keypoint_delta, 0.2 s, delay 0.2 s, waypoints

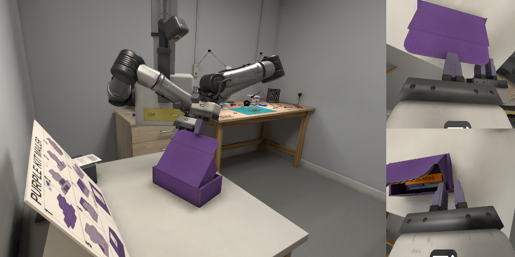R -49 304 843, -47 63 -62, -80 0 60, 17. L 33 237 765, -23 93 -29, -79 0 62, 0. Base. Camera 437, 1 29 96, 100 -4 0

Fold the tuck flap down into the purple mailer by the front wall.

R423488508523526519545522489 L499500500501499499501499499 B500500500
